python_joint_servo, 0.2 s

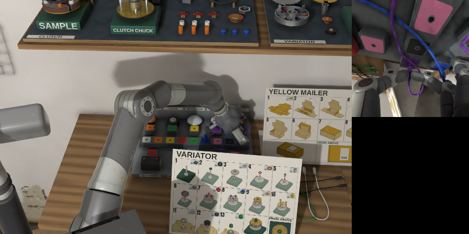R joints 38 57 -28 69 -19 45 -43, 425 -696 928, -16 -52 -84, 97 -25 -3, 3, tips 0 -16 160, 30 96 175, 0 11 162, -30 94 177. Torso joints 754. Base. Camera -694 62 2160, 71 -29 -64, -40 -92 -2
arm.servo_j([0.664, 0.990, -0.483, 1.203, -0.331, 0.787, -0.749])
arm.gripper.move(0.003)
arm.move_thumb(0.000, -0.016, 0.160)
arm.move_index(0.030, 0.096, 0.175)
arm.move_middle(0.000, 0.011, 0.162)
arm.move_ring(-0.030, 0.094, 0.177)
torso.move(0.754)
base.move(0.000, 0.000, 0.000)

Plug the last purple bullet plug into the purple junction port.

arm.servo_j([0.663, 0.998, -0.487, 1.197, -0.332, 0.793, -0.742])
arm.gripper.move(0.000)
arm.move_thumb(0.000, 0.005, 0.144)
arm.move_index(0.030, 0.094, 0.177)
arm.move_middle(0.000, -0.021, 0.138)
